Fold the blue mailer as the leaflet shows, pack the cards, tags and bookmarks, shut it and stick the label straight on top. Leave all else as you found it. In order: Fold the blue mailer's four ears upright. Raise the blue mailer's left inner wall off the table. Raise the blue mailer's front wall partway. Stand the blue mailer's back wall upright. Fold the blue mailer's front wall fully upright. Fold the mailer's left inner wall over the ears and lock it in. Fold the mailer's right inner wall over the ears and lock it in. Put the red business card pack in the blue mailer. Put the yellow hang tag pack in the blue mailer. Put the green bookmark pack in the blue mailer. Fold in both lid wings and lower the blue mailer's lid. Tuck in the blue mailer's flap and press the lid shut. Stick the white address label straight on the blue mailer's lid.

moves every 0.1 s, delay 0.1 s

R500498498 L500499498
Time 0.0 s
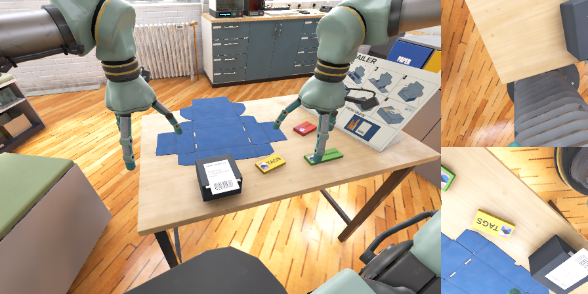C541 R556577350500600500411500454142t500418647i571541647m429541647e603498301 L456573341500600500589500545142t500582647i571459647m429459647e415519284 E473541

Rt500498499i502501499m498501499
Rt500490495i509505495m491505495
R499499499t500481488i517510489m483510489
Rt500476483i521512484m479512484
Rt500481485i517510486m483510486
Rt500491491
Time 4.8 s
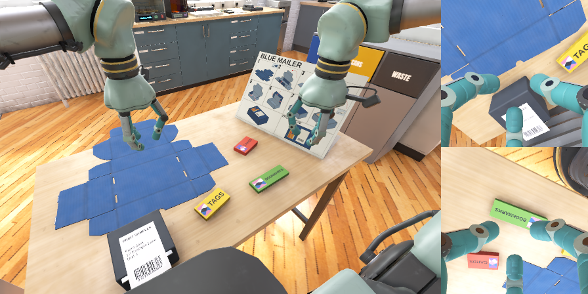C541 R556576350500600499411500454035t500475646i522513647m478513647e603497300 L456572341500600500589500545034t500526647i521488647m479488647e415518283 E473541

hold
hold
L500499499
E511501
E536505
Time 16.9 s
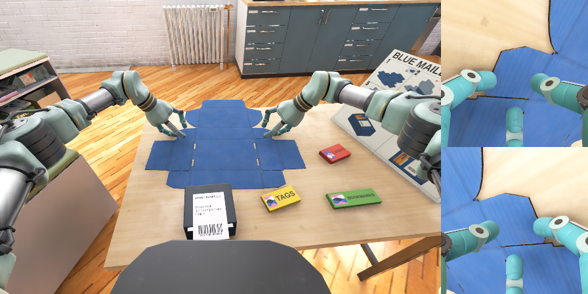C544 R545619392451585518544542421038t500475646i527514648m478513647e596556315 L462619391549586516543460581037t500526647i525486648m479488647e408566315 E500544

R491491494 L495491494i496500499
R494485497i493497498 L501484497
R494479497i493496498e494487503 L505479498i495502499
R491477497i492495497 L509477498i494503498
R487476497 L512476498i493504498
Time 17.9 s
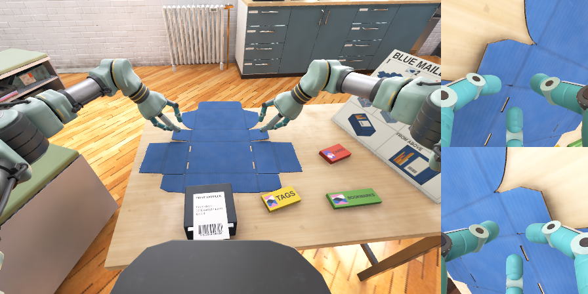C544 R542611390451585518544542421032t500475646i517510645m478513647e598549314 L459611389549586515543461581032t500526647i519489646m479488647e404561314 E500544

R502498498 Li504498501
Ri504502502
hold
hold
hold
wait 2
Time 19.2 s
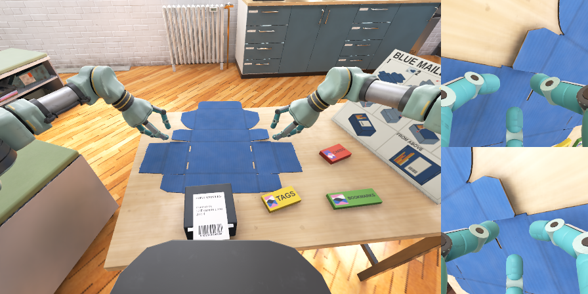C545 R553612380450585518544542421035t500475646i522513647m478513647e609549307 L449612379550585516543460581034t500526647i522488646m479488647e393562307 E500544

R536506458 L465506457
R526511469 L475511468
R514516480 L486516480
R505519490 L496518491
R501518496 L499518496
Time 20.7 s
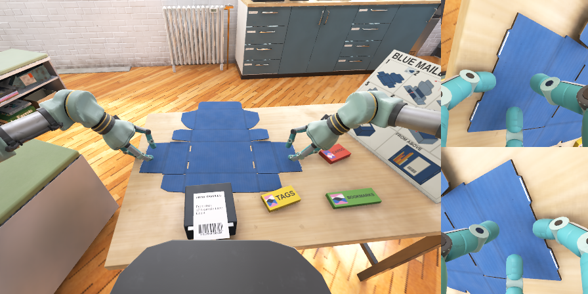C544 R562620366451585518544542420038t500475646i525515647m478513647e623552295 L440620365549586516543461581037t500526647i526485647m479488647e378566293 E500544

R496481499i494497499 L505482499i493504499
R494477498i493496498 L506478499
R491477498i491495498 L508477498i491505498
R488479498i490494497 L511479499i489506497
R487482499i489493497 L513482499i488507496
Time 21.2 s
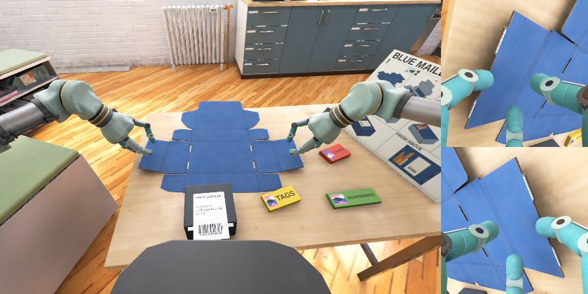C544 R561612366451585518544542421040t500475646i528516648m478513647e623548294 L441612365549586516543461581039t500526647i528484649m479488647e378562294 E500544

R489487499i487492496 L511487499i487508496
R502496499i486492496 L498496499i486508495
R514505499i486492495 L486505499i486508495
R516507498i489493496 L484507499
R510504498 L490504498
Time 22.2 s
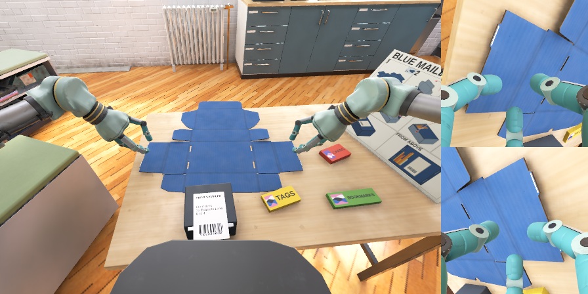C544 R563611366450585518544542421034t500475646i520512646m478513647e625549293 L439611365550585516543460581033t500526647i521489646m479488647e377562292 E500544

Li501499500
Ri501500500 L500498500
hold
hold
L500499499
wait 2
R489500484e502496497 L511501484
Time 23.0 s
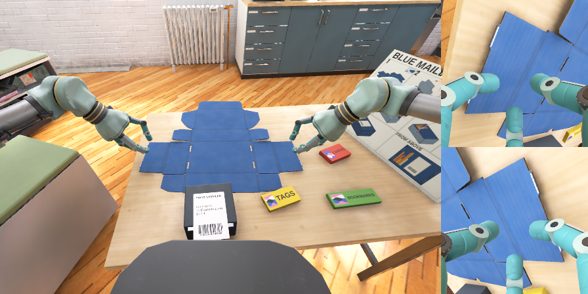C544 R563611366450585518544542421035t500475646i522513647m478513647e625549293 L439611365550585515543460581035t500526647i522487647m479488647e377562293 E500544

R478502469 L523502469
R470503457 L532503457
R468503454 L533503454
R469503455 L533504455
R471505459 L531506459
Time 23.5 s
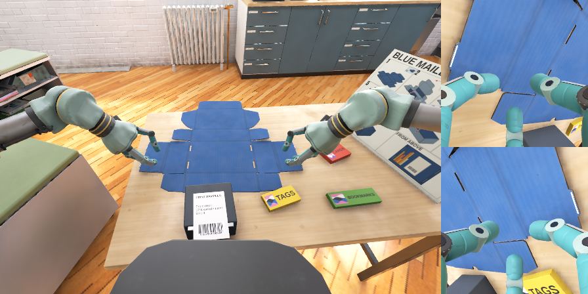C544 R554612352450585518544542421035t500475646i522513647m478513647e627547290 L449612352549585516543460581035t500526647i522487647m479488647e374563289 E500544

R477510469 L525510469
R484516480 L517516480
R491519490 L509519490
R495517496 L504517496
R496512498 L504511499
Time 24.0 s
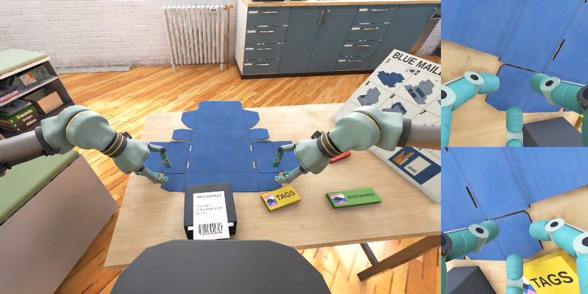C544 R546618342450585518544542421035t500475646i522513647m478513647e628549289 L457618341550585516543460581035t500526647i522487647m479488647e374567287 E500544

R494505499 L506505499
R492501499 L508501499
R492500499 L508500499
R494498499 L506498499
R495496499i500501500 L505496499
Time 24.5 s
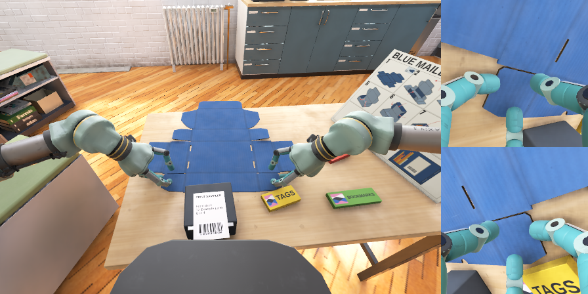C544 R544620342451585518544542421035t500475646i523513646m478513647e627550291 L460620342549586516543460581035t500526647i522487646m479488647e375569289 E500544

R496491499 L504491499
R497485499i498500500e499491501 L504486499i498500501
R496480499i496498500 L505480499i497501500
R493477499 L507477499i496503499
R490477499i494497499 L510477499i494504498
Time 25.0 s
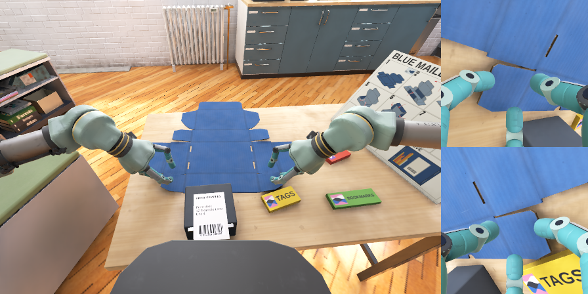C544 R542616342451585518544542421038t500475646i526516648m478513647e626548291 L461616341549586516543461581038t500526647i526484648m479488647e375568289 E500544

R490479499i492496498 L510479499i493504498
R501487499i491494497 L499487499i491505498
R513497499i490493496 L486497499i490506497
R516501499i491495497 L484502499i492505497
Ri501500500 L489501499i500500499
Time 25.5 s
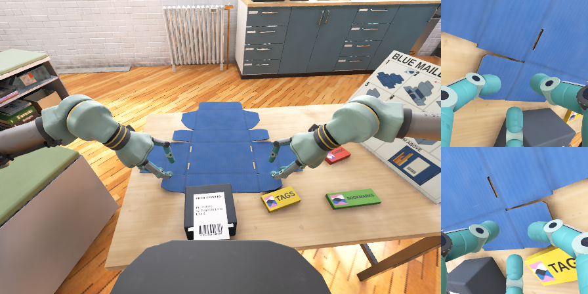C544 R543611342451585518544542421033t500475646i519511646m478513647e626545291 L460611341549586515543461581033t500526647i519489646m479488647e376565290 E500544

Ri503502501 Li503498501
R501499499i504502501 Li504498501
hold
hold
R503501501495500500500t500501500i499500500m501499500 L518502511497499507500t500502500i503499500m497498500
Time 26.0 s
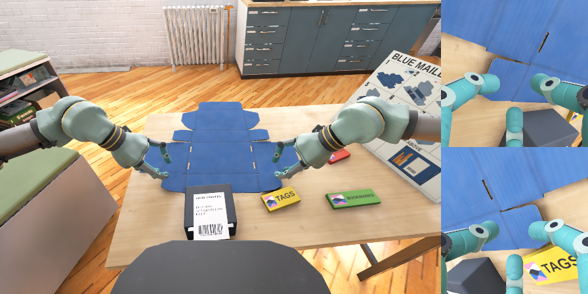C544 R545612342450585518544542421035t500475646i521512646m478513647e628546289 L459612341550585515543460581034t500526647i522487646m479488647e374565288 E500544

R505502502489500500500t500508498i491495497m510494496 L535507524495499514500
R508504504484500500500t500503500i498499500m503498500 L550510534493499520500i502499500
R508504505483499500500t500506498i493496497m508495497 L554511537493498522500
R505502502488499500500t500515493i482490490m518489490 L554511536494498523500
R502499500t500502499i497498499m503498499 L553511535494498523500
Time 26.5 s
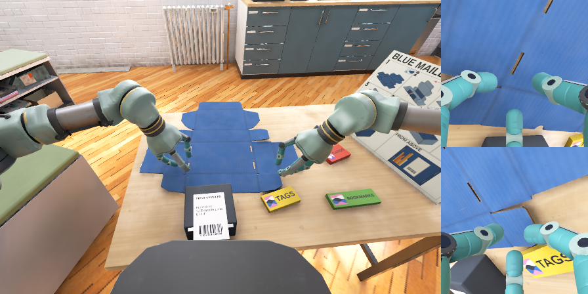C545 R547614343450587501544526414011t500485643i511507642m489506643e624547293 L476617354526596507549480585040t500528647i524486646m476486647e401559312 E500544

Rt500506498i493496497m508496496 L551511534494498522500
R500499499t500491505i511506506m489507506 L549511532494498521500
R500509499m490506505 L535511523496498515500
R499520499 L519512512
R497523498 L504511503
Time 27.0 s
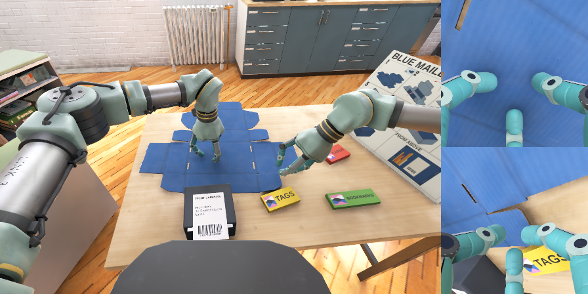C544 R547615343450587499545525414021t500481646i516509645m485509646e623547293 L492622366500600499549500587040t500528647i524486646m476486647e434554324 E500544

R493518498 L499509499
R492510499 L498507498
R492504500 Lm500501500
R493499500
R495496500 Lm500501501
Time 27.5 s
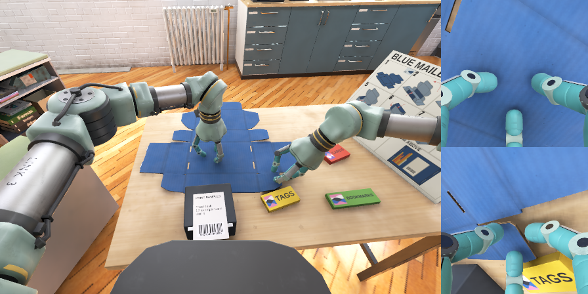C544 R545622343450587499545525414025t500479647i518510646m482510646e622551296 L493623367500600500549500587040t500527646i524486646m476485646e437555325 E500544

R496490499 Lt500502501i500499501
R496485499e497490502
R492480499
R489478500
R485477500i499500500
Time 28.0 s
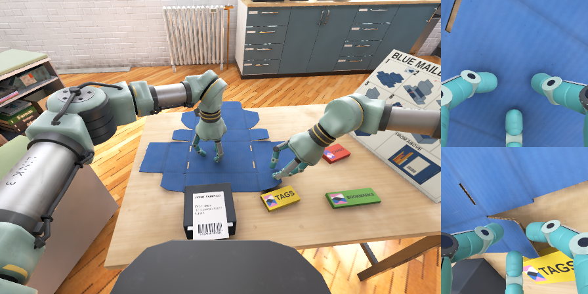C544 R543616343450587499545525414026t500479647i519511647m482510646e622547296 L493622367500600500549500587039t500527646i524486646m476485646e437554325 E500544

R480479500
R472482499 Lt500503501
R465487499i498499500 Lm500502501
R460492499 Li500499501
R457497499i497499500
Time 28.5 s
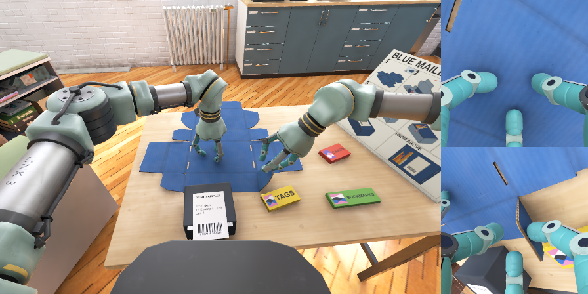C544 R533608343451587499545525414026t500479647i519511647m482510646e617543300 L493622367500600500549500587039t500527646i524487646m476486646e437554325 E500544

R457504499 Lt500503501
R459511499 Li500498501
R465519499i499499499
R472523499
R482524499 Lt500503501
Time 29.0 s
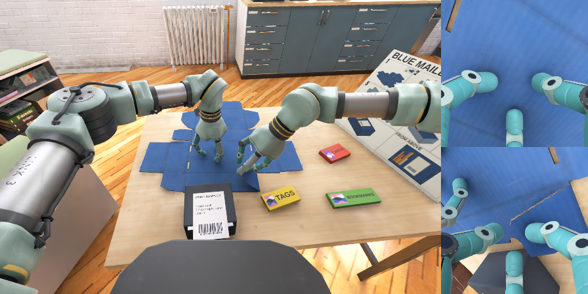C544 R515613343451587499545525414025t500479647i517510646m482510646e604545311 L494622367500600500549500587039t500528646i524487647m476486646e438554325 E500544

R489522499 Lm500501501
R495515500e495508504 Li501497501
R499505500i501500500e497502502
R506487500e505491496
R514470500i504502502 Lt500503501
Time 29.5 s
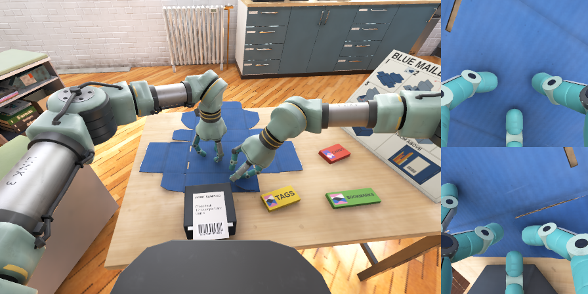C544 R513619343451587499545525414023t500479647i515509645m482510646e601548313 L493622367500600500549500587040t500528647i524487647m476486647e438554325 E500544

R529462500i504502502
R543464500
R551475506501500500500i501501500
R552484514502500500500 Li501496501
R546493529503500500500i499500500 Lt500504501
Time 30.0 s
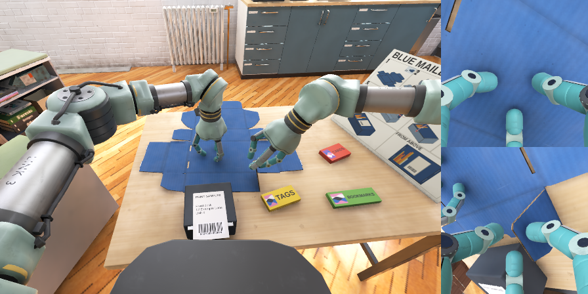C544 R528606344450587500544526414026t500479647i519511647m482510646e612541305 L493622367500600500549500587040t500528647i524487647m476486647e438554325 E500544

R538499544503500500500 Lm499501501
R531504555503500500500
R525507561503500500500 Lt500503501
R522508564504500500500
R519509565504500499500
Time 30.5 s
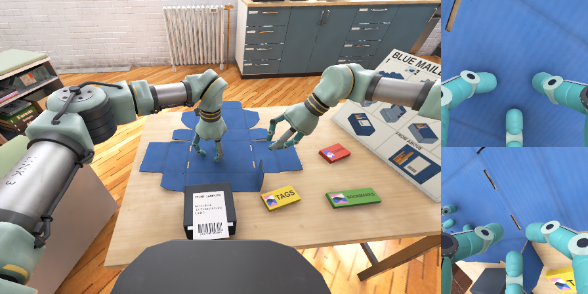C544 R544607368450586504544530415026t500479647i518511647m482510646e611545306 L493622367500600500549500587040t500528647i524485647m476486647e437554325 E500544

R511511563504500499500
R503514560504500499500
R498519545 Lm498501501
R497525526 Li501499501
R497526509502501500500
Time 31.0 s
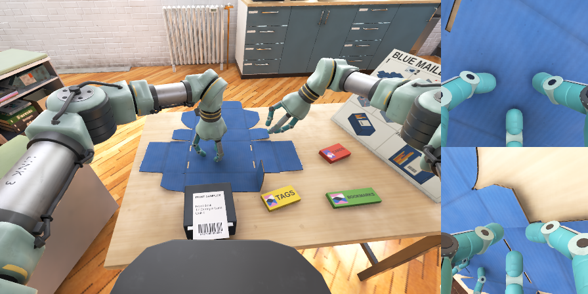C544 R547614390450586507545533417026t500479647i518511647m482510646e592553317 L494622367500600500549500587040t500528647i524485647m476486647e438554325 E500544

R496522501
R494514499
R492506499
R492501499 Li501500501
Lt500502501
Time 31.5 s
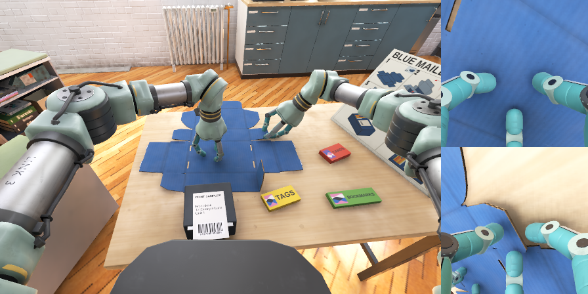C544 R545620391450586509544534417025t500479647i518511647m482510646e591557318 L493622367500600500549500587040t500528647i524485647m476486647e438554325 E500544

R497499499
Ri501500500
hold
Li501501501
Lm497501501
hold
R499499500
R499500500 Li501501500
hold
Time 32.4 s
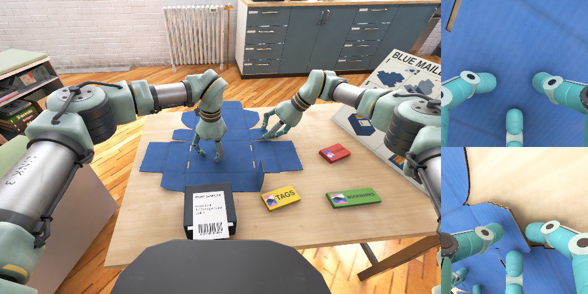C544 R544620391450586509544534417026t500479647i518510647m482510646e591557318 L493622367499600500549500587040t500528647i524485647m476486647e438554325 E500544

hold
R499499499 Li501502500
R499498499 Lt500501500
R498495499
R497490499
R496484499 Lt500501501i501502501
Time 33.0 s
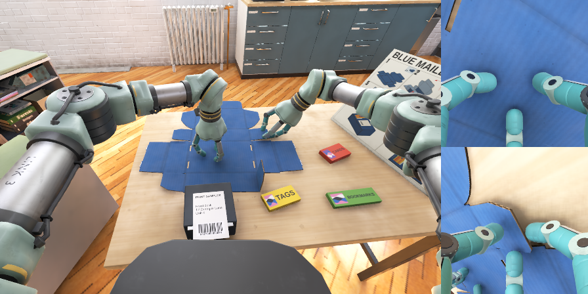C544 R544620391450586509544534417026t500479647i518511647m482510646e591557318 L493622367500600500549500587040t500528646i524486646m476486646e437554325 E500544

R493480499
R489477499
R484477499
R479480499i499499500
R472483499i498499499 Lm496500501
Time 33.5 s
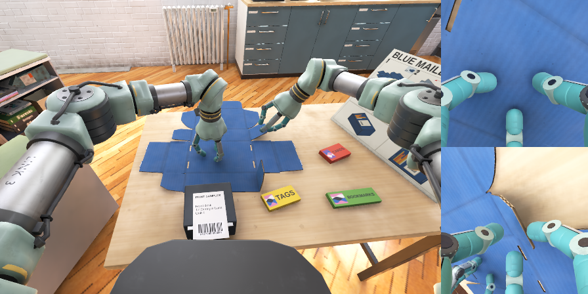C544 R540612391450586509544534417027t500479647i520511647m482510646e590552319 L493622367500600500549500587040t500528647i524486647m476486646e437554325 E500544

R464487498e480490507
R459493498
R457498498i498499499
R458506499i498499500
R460513499i498499500
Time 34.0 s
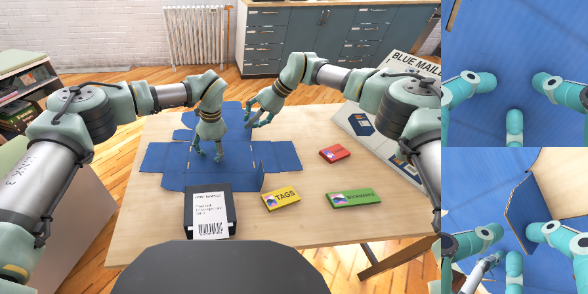C544 R523609391450586509544534417026t500479647i518510646m482510646e581548322 L494622367500600500549500587040t500528647i524486647m475486646e438554325 E500544

R466519499
R473523499 Lt500501500
R482524499
R489521499 Li501503500
R496513499 Lm497500502
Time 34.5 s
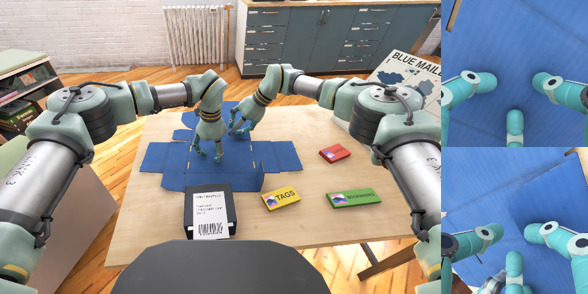C544 R512618391450586509544534417025t500479647i517510646m482510646e574554324 L494622367499600500549500587040t500529646i524486647m475486646e438554325 E500544

R500503499i501500500 Lt500500501m498500502
R506486498i503502502
R515470499i504503502 L498505499500500499500t500497500i497502500m502501501
R531461500i504503502 L493491499501500496500t500495500i495501500m504502500
R543465499499501500500t500496500i506503501m497502500 L485477501501500491500t500494500i495501500m505503500
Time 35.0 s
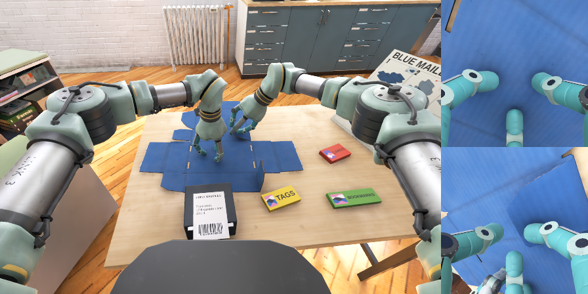C544 R515613390450586509544534417025t500479647i517510646m482510646e575553323 L494622367501600500549500587039t500527647i524488647m475486647e438554325 E500544

R538473496496507499500t500488500i511506500m489506500 L470469506502501486500t500495500i496501500m506503500
R526479494492513497500t500480500i517509500m483510500 L456469510503501483500t500494498i492504497m508504497
R514483492489518496500t500476500i521512500m478513500 L442478515503501481500t500484492i480511489m520511489
R509485492488520496500t500474500i523513500m476514500 L436485518503500481500t500501500i500499500m501500500
R504488491489521496500t500475500i523513500m477513500 L436491525503500481500m495497503
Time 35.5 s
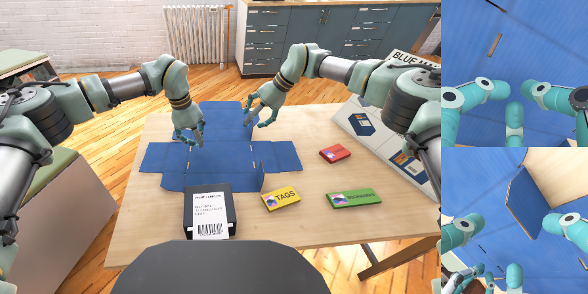C544 R528603389454588508532525408071t500455647i538521647m463522647e584544320 L478612371522598503548487587006t500512642i508495641m491495641e418553320 E500544

R500490490489521496500i515509499 L442495530503501482500t500508504i510494506
R497493489491520496500i508505499 L454501536503501483500
R495494490492519496500 L466506540502501485500m498499501
R494496490493519496500 L478508536502500488500
R492496489492520496500 L489505522
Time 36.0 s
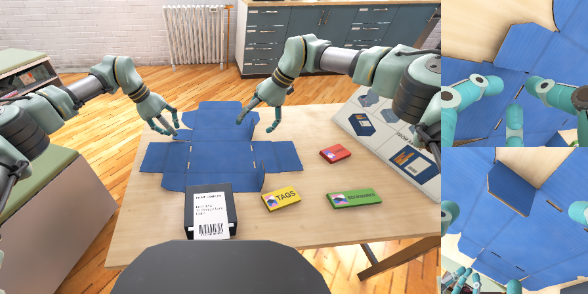C544 R528600386462592508503510401114t500435647i556532647m444532647e585538319 L458611386546589505544472585025t500521647i518489647m482490647e406559315 E500544

R490497487492521496500 L496501508501500497500
R487496485492522496500
R486497485492522496500
R486498486492522496500
R486499486491522496500
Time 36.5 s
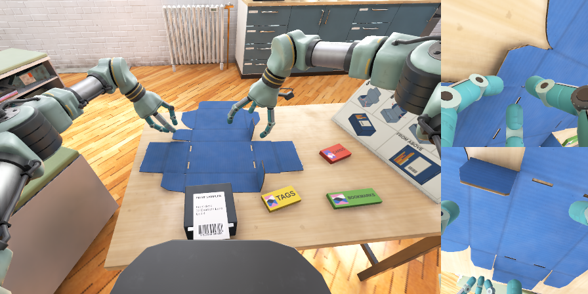C544 R523599380470595508472499404114t500435647i556532647m444532647e582533318 L456612390550586506543469585025t500521647i518489647m482490647e410561317 E500544

R486499486491523496500
R487500486492523496500
R487502487492522496500
R488504487493522496500
R488505488494523496500e481495503
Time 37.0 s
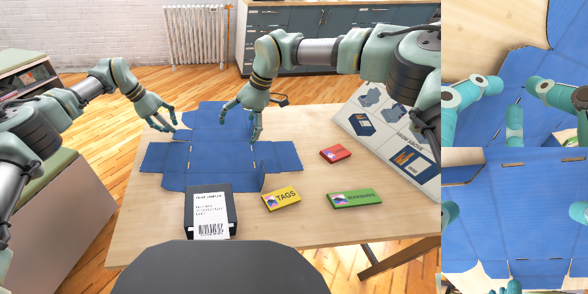C544 R518600375478597504442490419114t500435647i556532647m444532647e576529319 L456612390550587506543469585025t500521647i518489647m482490647e410561317 E500544

R490506488495523495500
R490508488496523495500
R490510488496523495500
R490511489496524495500
R491511491496524495500
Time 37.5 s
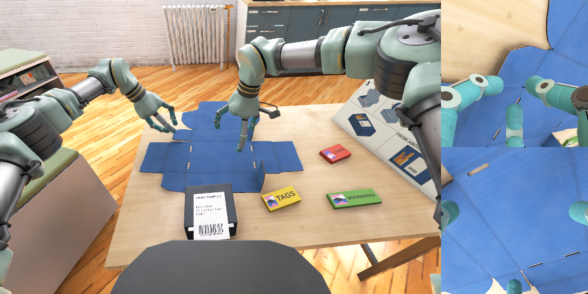C544 R513604370486599503417491444114t500435647i556532647m444532647e570526319 L456613390550587506543469585025t500521647i518489647m482490647e410561317 E500544

R492512491496524495500
R494514492496523495500
R493518491497523495500
R494524492497523495500
R496531494498524495500
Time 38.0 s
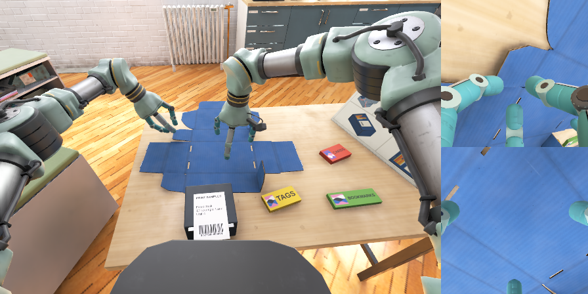C544 R510611367495600501403495477114t500435647i556532647m444532647e562527321 L456613390550587506543469585025t500521647i518489647m482490647e410561317 E500544

R498532497498520496500 L501504498
R500527498499513497500 L501515498
R501520498 L502522498
R501515499 L504521498
R501511499 L506514499
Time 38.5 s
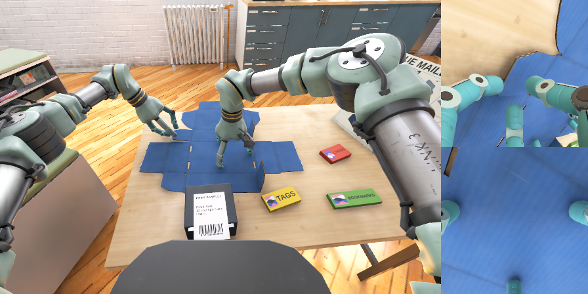C544 R509622366500600500400500499114t500435647i556532647m444532647e557534323 L456618390550587506543469585025t500521647i518489647m482490647e411563317 E500544

R502511498 L508507499
Rm498501500 L508503500
hold
hold
Ri500501501
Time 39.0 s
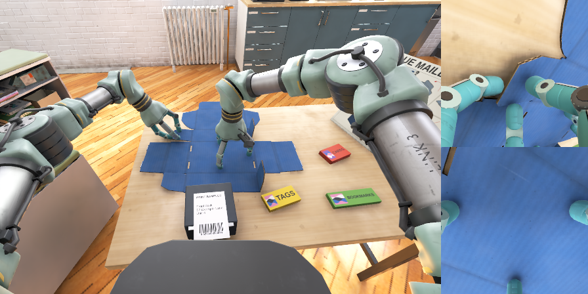C544 R509623367499600500400499499114t500434647i557532646m445532646e557535324 L459621390550587506543469585025t500521647i518489647m482490647e413566318 E500544

Rm497501500 Li501500500
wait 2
Rm496502500 L502498499
Rt500500499 L502495499
L503490500
Ri500502501 L504485500
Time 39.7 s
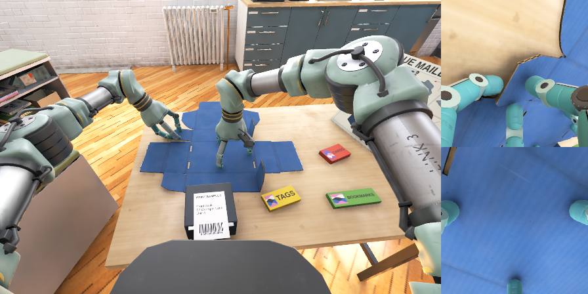C544 R509623367499600500400499499114t500434646i557532646m445532646e557535324 L459620390550587506543469585026t500521647i519489647m482490647e413565318 E500544

Rm495502500 L507480500
Rt500500501 L510478499
L515478499
Rm494501500 L519479499i499501500
L527482500i498501499
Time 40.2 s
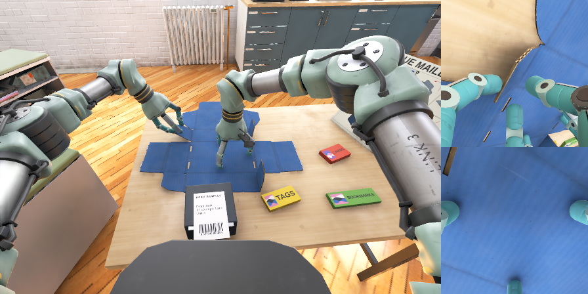C544 R509623367499600500400499499115t500435646i557533647m443533646e557535324 L463612390550587506543469585027t500521647i520489647m482490647e413561319 E500544

L534487500
Rm498501500 L541492500i497501499
Rm499500500 L543497500
L543505499
Rm500500501 L541512499
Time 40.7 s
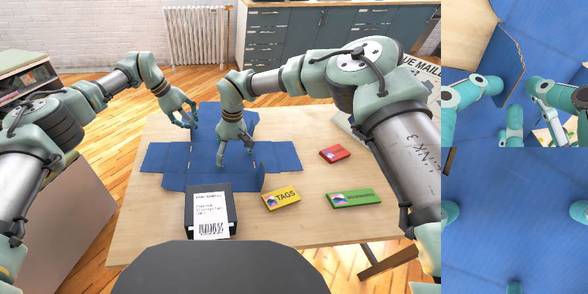C544 R509623367499600499400499499117t500435646i557533647m441534646e557535324 L478608391550587506543469585026t500521647i518489646m482490647e420559321 E500544

Ri500502500 L535519499
Rm501500501 L528523499
Rm501499501 L518524500i499501500
Rt500500501m502499501 L511522500
L505515500
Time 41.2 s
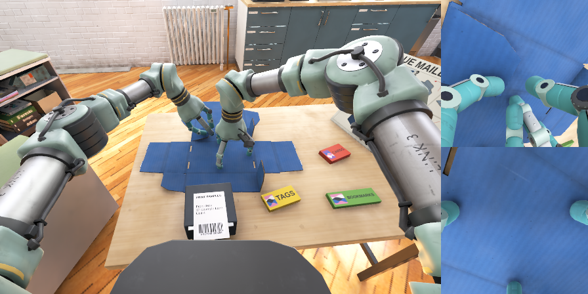C544 R509623367499600500400499499117t500435646i557533646m441534647e556535324 L490617391550587506543469585025t500521647i517490646m482490647e429563324 E500544

L501506499
Ri499501500m501500500 L495488499i503499501
Rt500504500i494497501m506497501 L487471499i504498502
Rt500508500i488494501m511494501 L470462500i504497502
Rt500510501i486492502m514492502 L456465498
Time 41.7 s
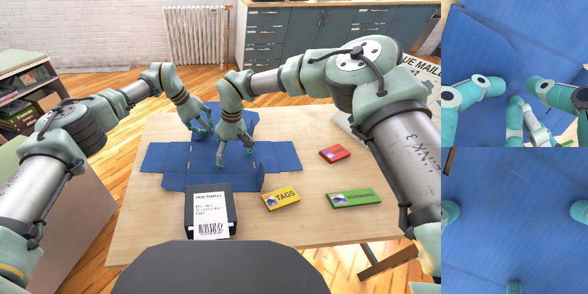C544 R509623367500600500400500499117t500435647i557533646m441534646e556535324 L488614391550587506543469585024t500521647i517491646m482490647e429563323 E500544

Rt500509501i489494502m511494502 L448475492i501499500
Rt500506500i492496501m508496501 L447484485499500500500
Rt500503500i495498501m505497501 L453494470498500500500
Rt500501500i497499501m503498500 L461500456497500500500
Ri498500501 L469504443497500500500
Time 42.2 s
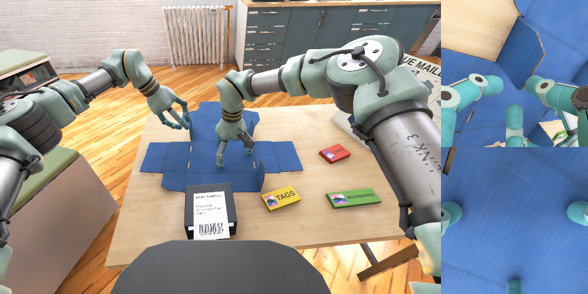C544 R509623367499600500400499499111t500437646i555531646m444532647e557535324 L466606382550587506542470586026t500521647i518489646m482490647e406558316 E500544

Rt500500501i499500501m502499501 L474506437497500500500
L478508434497500500500
Ri500501501 L482509433497500500500
Rt500499500m501500501 L490512433497501500500
L498516435497501500500
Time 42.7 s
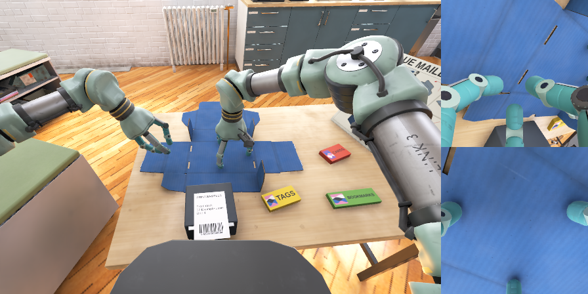C544 R509623368500600500400500499111t500437647i555531646m444532647e557535324 L456609355550587503542473587026t500521647i518489646m482490647e383562299 E500544

Rm501500500 L503522453
L503527475
L504525492
L505520498
L508512500
